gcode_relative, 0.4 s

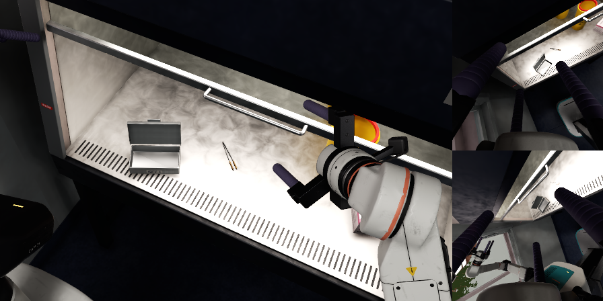R 476 -286 640, 62 53 -58, 33 -85 -42, 116. L 481 317 652, 77 -21 -60, -28 -96 -4, 97. Camera 2 -320 1219, 55 21 -81, 43 -90 6

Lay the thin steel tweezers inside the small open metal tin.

T1 G91 G1 X0.6 Y-0.2 Z-0.2
T2 G91 G1 X30.1 Y-44.1 Z-68.9 A2.6 B2.1 C1.4 S38.8
